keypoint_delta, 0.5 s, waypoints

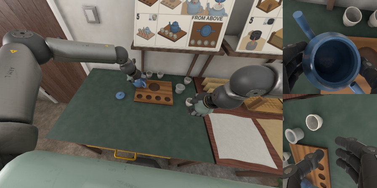R 275 462 286, 6 91 42, -11 42 -90, 20, tips 0 -20 145, 23 18 147, 0 18 146, -23 18 147. L -25 512 553, 20 83 53, 98 -12 -18, 94, tips 0 59 145, 23 -47 147, 0 -53 147, -23 -51 147. Base. Camera 1383, 0 78 62, 100 0 0

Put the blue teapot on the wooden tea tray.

R501500500500498504499502495t500500500i500499500m500500500r500500500 L612500475404501564444498449t500474500i500513499m500514500r500514500 B500500500
